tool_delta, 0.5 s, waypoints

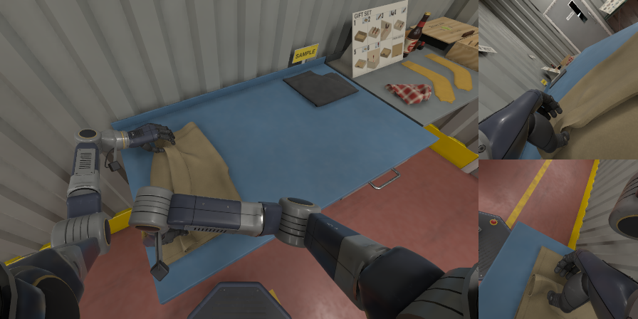R -174 585 179, 39 88 27, -89 43 -15, 36, tips 15 21 124, 21 73 125, 4 72 125, -12 73 121, -28 75 109. L -271 585 508, 39 86 33, -79 49 -36, 37, tips 15 -21 124, 21 -72 125, 4 -72 125, -12 -73 121, -28 -75 109. Base. Head 0 53. Camera 1448, 0 80 61, 100 0 0

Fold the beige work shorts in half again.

R486492473477507500500t500500500i500500500m500500500r500500500l500500500 L505493469472501498499t500501500i500501500m500500500r500500500l500500500 B500500500 E500500
